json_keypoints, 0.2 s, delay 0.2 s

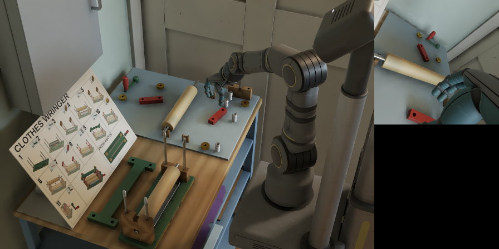R 366 -231 159, -1 0 -100, 84 -54 -1, 46, tips 13 10 105, 18 68 105, 4 69 105. Base. Camera -86 1102 1249, 29 -70 -65, -93 -38 -1
{"arm": {"points": [367.3, -230.8, 278.9, 338.7, -212.8, 159.0, 394.2, -248.7, 158.7], "thumb": [12.9, 9.8, 104.8], "index": [18.0, 68.3, 105.4], "middle": [3.8, 68.7, 105.2]}, "base": [0.0, 0.0, 0.000]}

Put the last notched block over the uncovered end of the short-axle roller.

{"arm": {"points": [359.8, -362.6, 240.0, 345.7, -332.6, 120.0, 372.9, -393.2, 120.1], "thumb": [13.0, 9.2, 104.8], "index": [17.9, 68.5, 105.4]}, "base": [0.0, 0.1, 0.000]}
